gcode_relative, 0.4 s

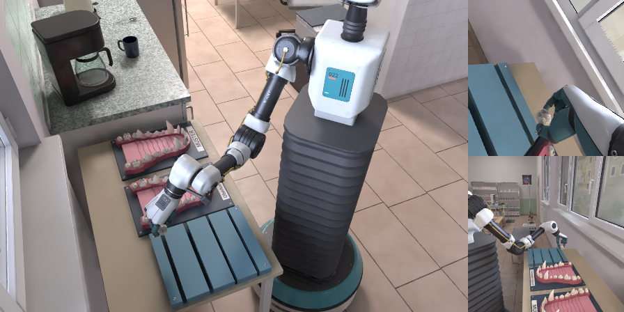R 587 -365 100, -3 -17 -98, 96 -27 1, 17, tips 15 25 124, 16 69 125, 7 45 64, -10 41 58, -22 41 52. Base. Camera 1180 159 1145, -65 -31 -69, -42 91 0

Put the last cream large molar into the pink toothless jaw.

G91 G1 X6.1 Y5.4 Z6.1 A3.0 B-1.2 C-5.5 S1.8
